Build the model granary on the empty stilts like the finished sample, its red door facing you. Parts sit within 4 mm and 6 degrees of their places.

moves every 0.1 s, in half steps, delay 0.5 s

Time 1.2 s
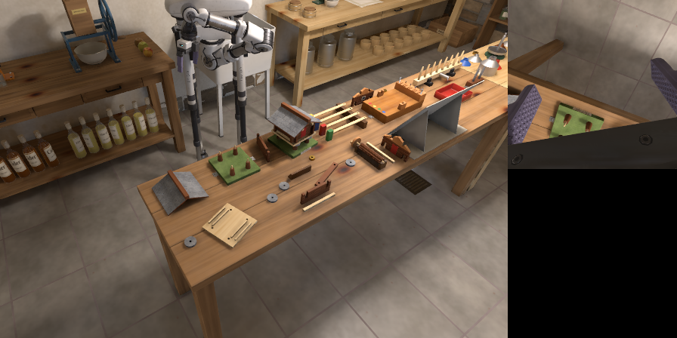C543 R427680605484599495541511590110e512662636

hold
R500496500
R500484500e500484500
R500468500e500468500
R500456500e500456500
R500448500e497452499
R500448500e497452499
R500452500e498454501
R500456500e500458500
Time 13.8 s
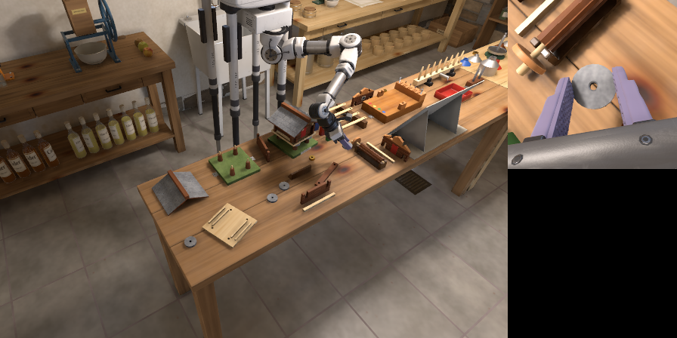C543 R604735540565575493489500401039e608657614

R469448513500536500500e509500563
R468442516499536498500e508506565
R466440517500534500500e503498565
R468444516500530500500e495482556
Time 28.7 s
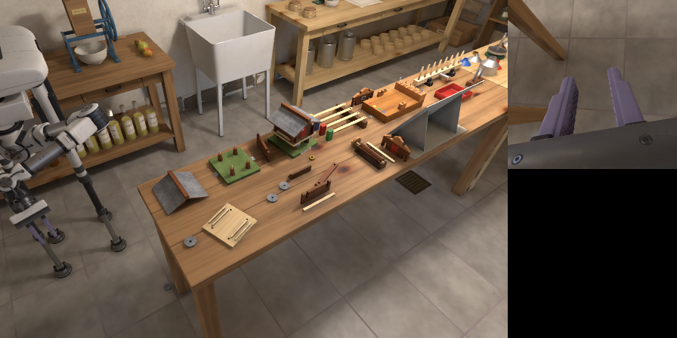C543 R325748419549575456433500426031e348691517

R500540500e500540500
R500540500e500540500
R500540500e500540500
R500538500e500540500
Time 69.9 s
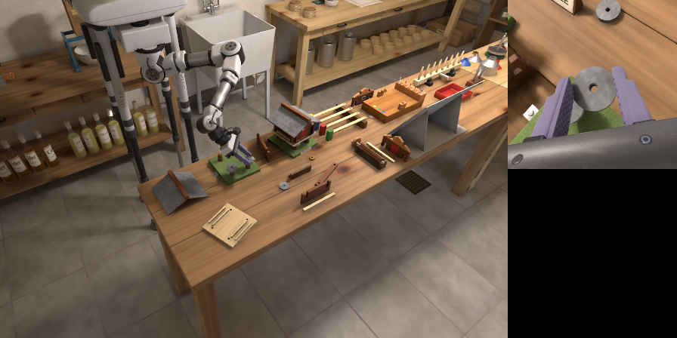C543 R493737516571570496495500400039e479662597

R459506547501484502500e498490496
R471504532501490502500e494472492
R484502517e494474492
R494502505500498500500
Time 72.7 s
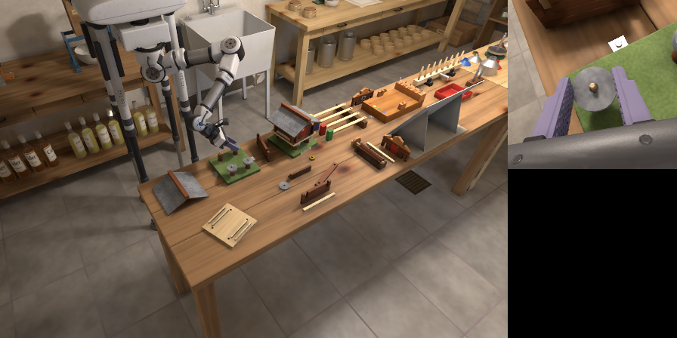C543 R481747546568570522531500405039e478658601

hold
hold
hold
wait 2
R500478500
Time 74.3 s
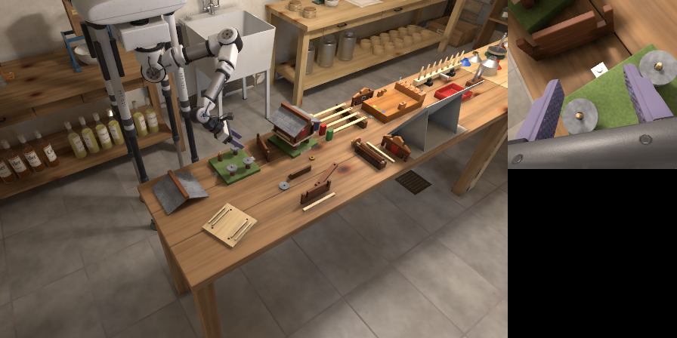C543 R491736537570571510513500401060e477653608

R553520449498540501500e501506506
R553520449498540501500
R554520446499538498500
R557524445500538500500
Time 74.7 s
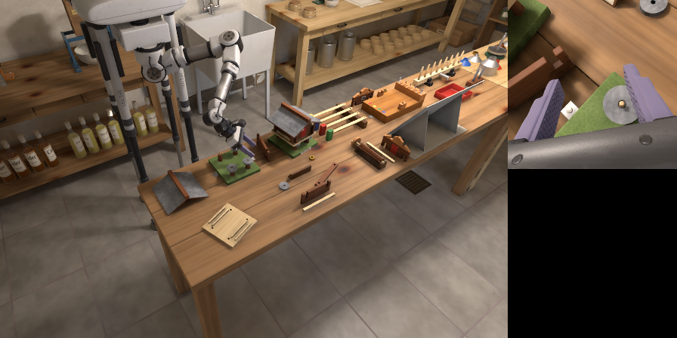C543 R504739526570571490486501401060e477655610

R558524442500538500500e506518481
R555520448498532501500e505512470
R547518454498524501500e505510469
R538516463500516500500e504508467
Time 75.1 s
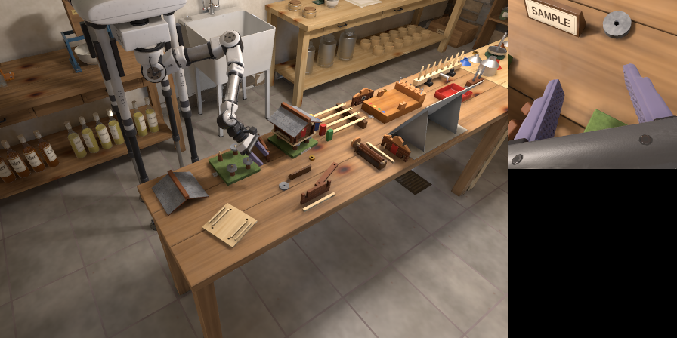C543 R515743515564571471459500409060e477657610

R528512475500510500500
R513506487
hold
hold
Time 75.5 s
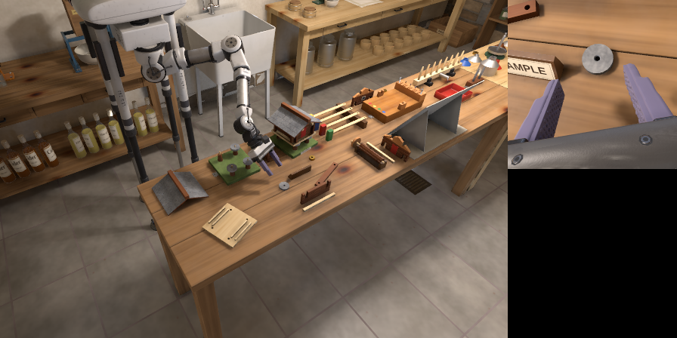C543 R527747504556571456438500421060e479660604

hold
R508514494
R514530488
R514542488
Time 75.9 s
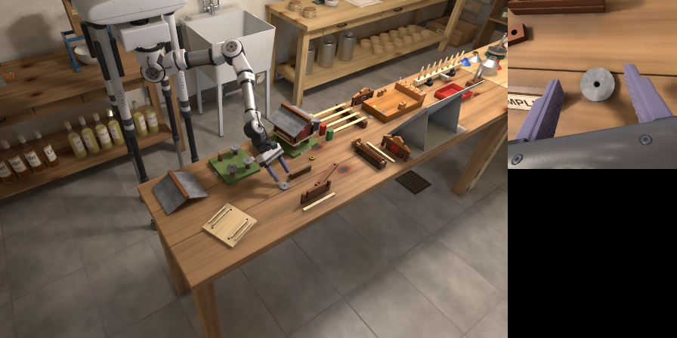C543 R532749499553571453434500425060e479661601

R510544493
R504538496500502500500
R502526499
R500514500
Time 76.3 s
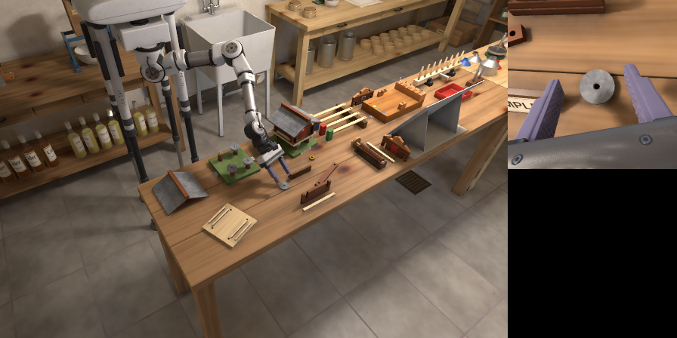C543 R534752498553571453434500425060e479664599

hold
hold
R500500500500500500471
hold
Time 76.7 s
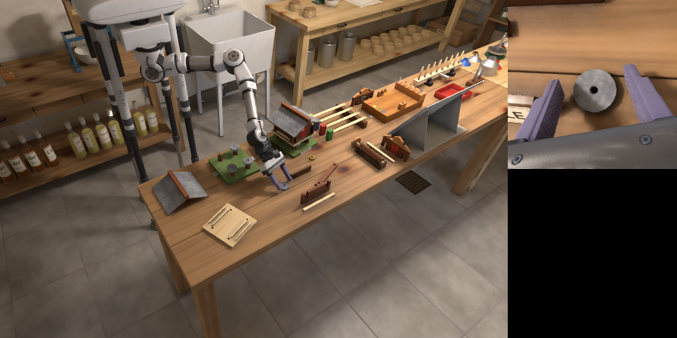C543 R535760497552571453433500426060e480671597

hold
hold
hold
hold
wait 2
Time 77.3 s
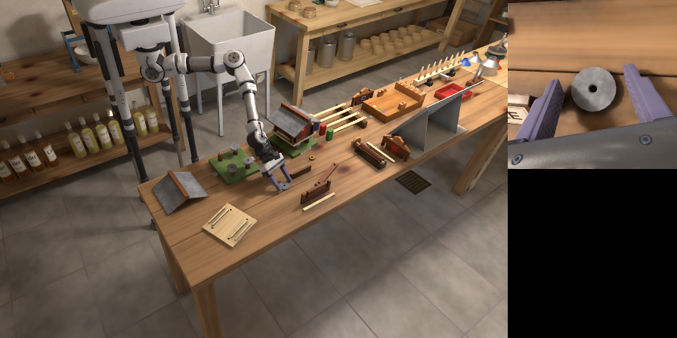C543 R535760497552571453433500426058e480671597

R497480504500498500500e498478501
R491458509500496500500e496462511
R478438520500488500500e494450523
R462430532500482500500e491446531
R445430538500474500500e488444535
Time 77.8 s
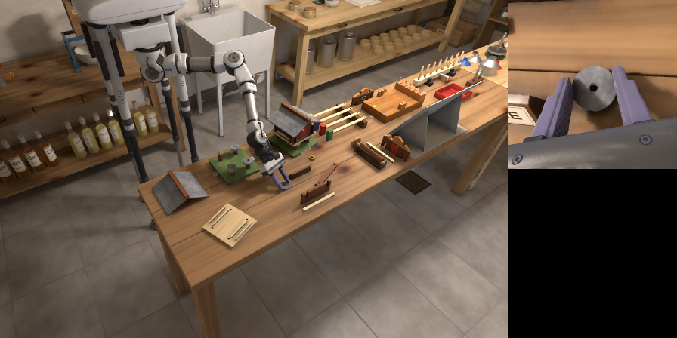C543 R535760497552571453433500426039e480671597

R432438543500470500500e487450529
R420450542500466500500e488456517
R416462542500464500500e491466504
R412476539500462500500e495478489
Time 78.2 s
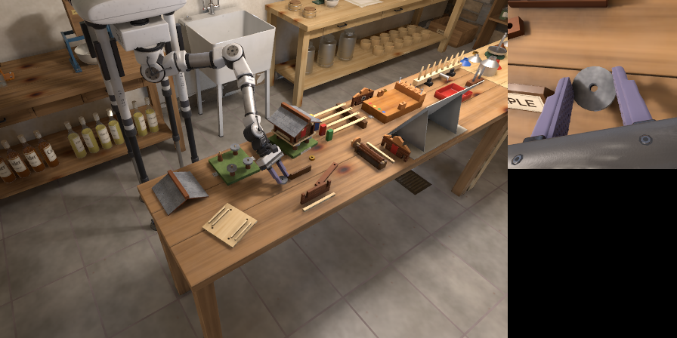C543 R529747502557571458441500419039e479662602

R411488537501462502500e497488477
R411496533501462502500e501496466
R411502533500462500500e504504458
R407506533500462500500
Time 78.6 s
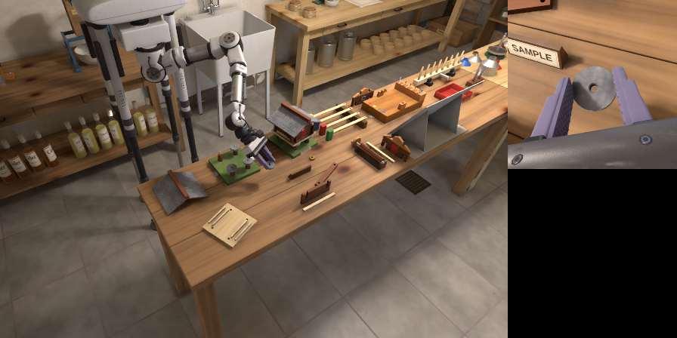C543 R515738510565570471459500409039e477653606

R405506534503462501500
R403506535503462501500
R399508535500464500500
R401506534500466500500
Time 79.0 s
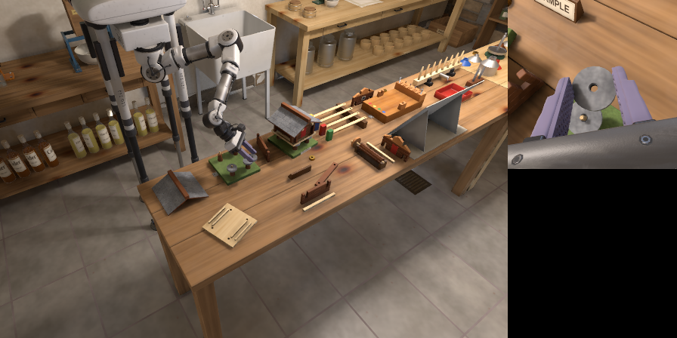C543 R496736517570571489485499401039e477652600

R406506531500470500500e492510435
R419506527501476502500e483488435
R433504522503484501500e488494448
R448502517501488502500e486490458
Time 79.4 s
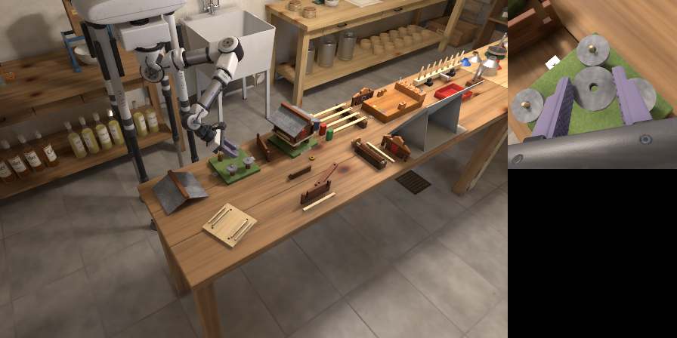C543 R474737526570571509514499401039e477656589

R463504512500492500500e484480463
R480502505e488482477
Re496494491
hold
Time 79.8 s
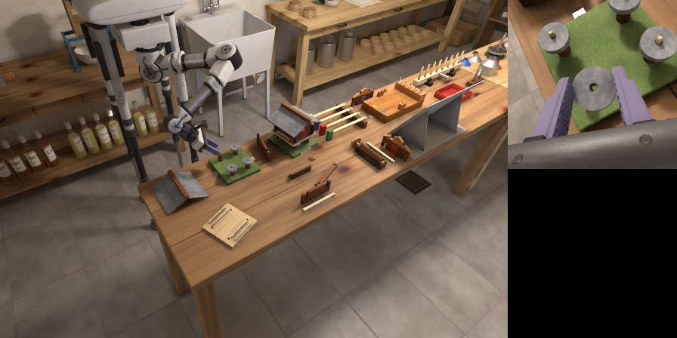C543 R459738530568571519528500404039e475657578

hold
hold
R511502504
R521504507
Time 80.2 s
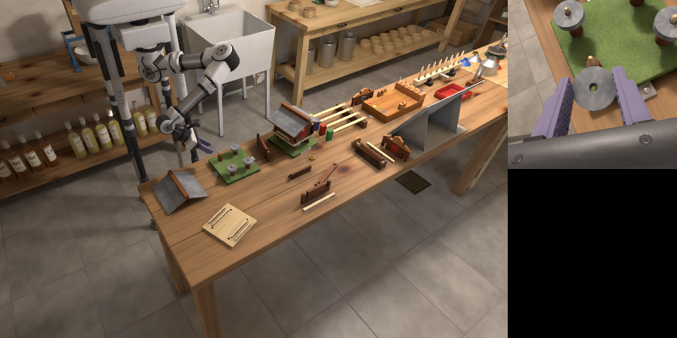C543 R454738532567571522531500405039e473654573

R530506512
R535506512
R534508510
R529508510
R520508508
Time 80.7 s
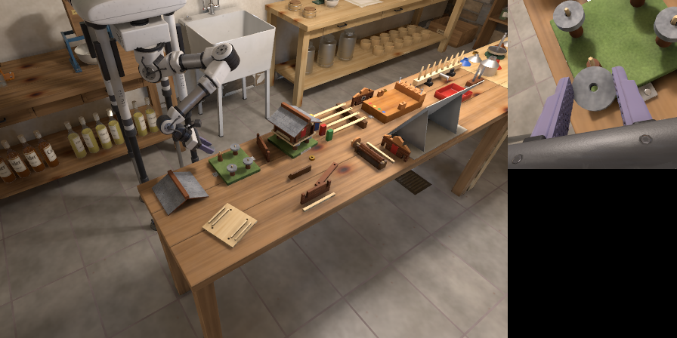C543 R456739533567571522531500405039e474653574

R512508505
R505508502
R503510501
R500514500
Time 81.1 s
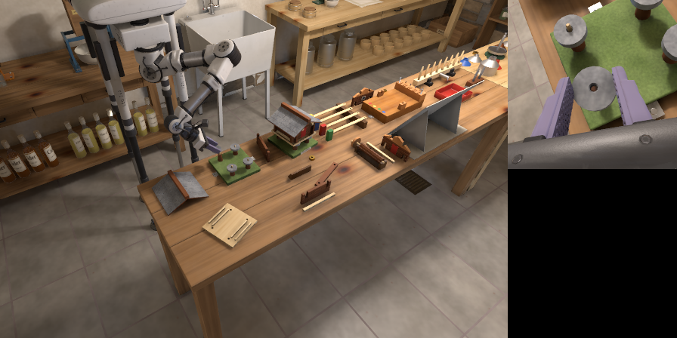C543 R463740535567571522531500405039e475653580

R500516500
R500518500
R500518500
R500514500
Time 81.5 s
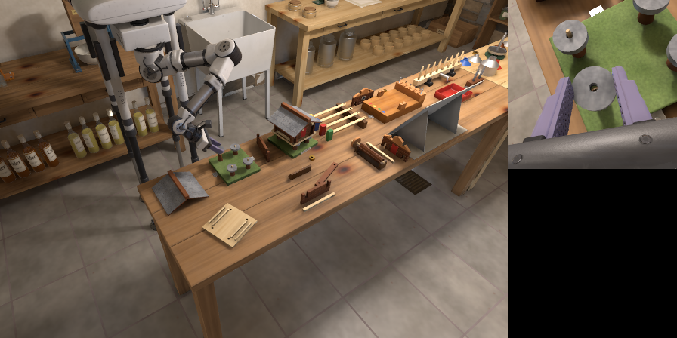C543 R465742536567571522531500405039e475653581

R500508500
R500504500
hold
hold
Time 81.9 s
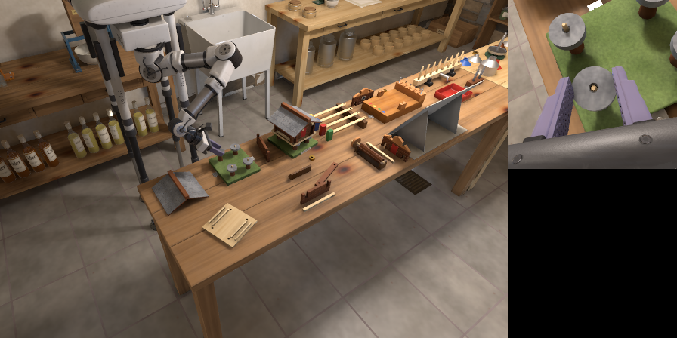C543 R465746536567571522531500405039e476656580

R500502500501500502518
hold
hold
hold
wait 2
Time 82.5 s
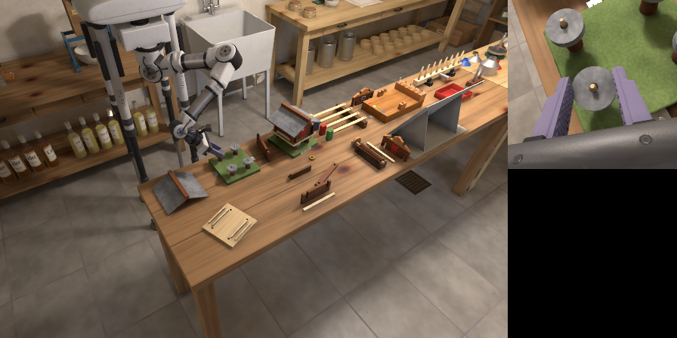C543 R465747536568570522531500405039e476657579

hold
hold
R500476500500500500513
R501454497500504500500
R505446482500518500500
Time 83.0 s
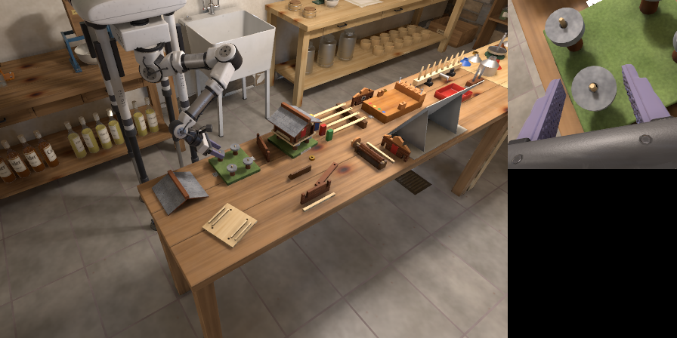C543 R465747536567571522531500405057e476657580

R507452465500532500500
R507466452500538500500e499488521
R507480447500540500500e506506521
R510490448500540500500e504502516
R509492451499540498500e505506520
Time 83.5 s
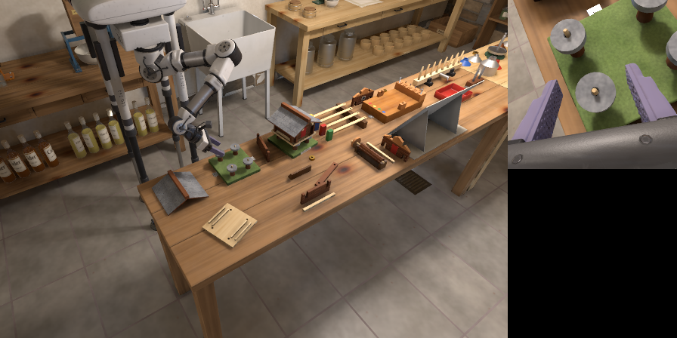C543 R465740534568571518526500403070e475651582

R505496453499540498500e511522526
R505498453500540500500
R507500456500540500500
R505500457498540501500
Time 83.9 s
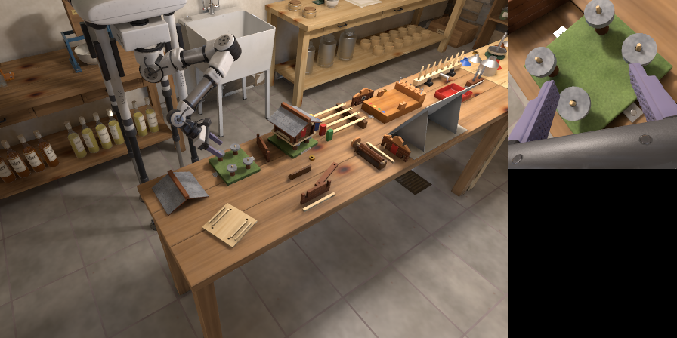C543 R467734524570571499498501400070e475649586

R502502459498538501500e504506530
R502502459500538500500e509524536
R503504461500540500500e507524537
R503502461498540501500
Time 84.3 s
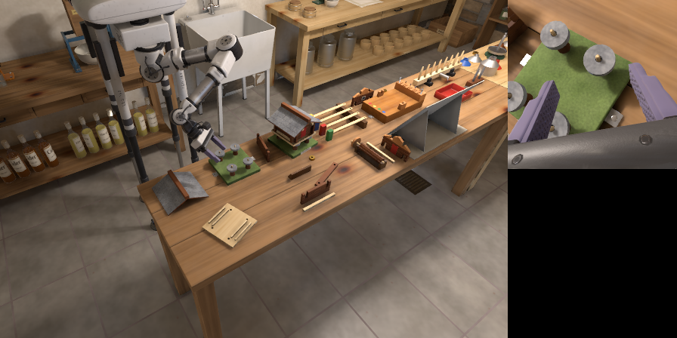C543 R468734514567571479469501405070e476651591

R501502462498540501500
R502502463500540500500
R502504463500540500500
R500504464500540500500e501506524
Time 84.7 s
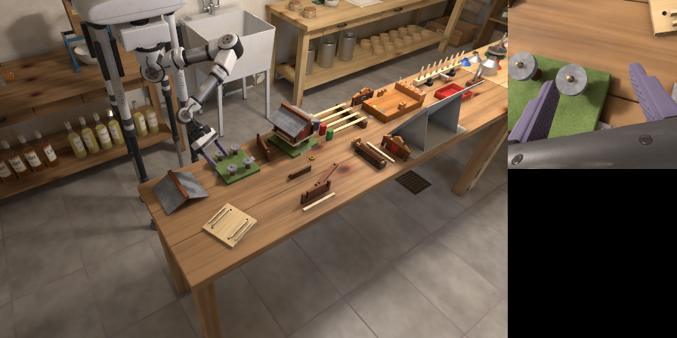C543 R469734505558571461444501417070e477654597

R498504465498538501500e504520521
R498502465498538501500e502508517
R500502464500540500500
R500504464500540500500e497492495
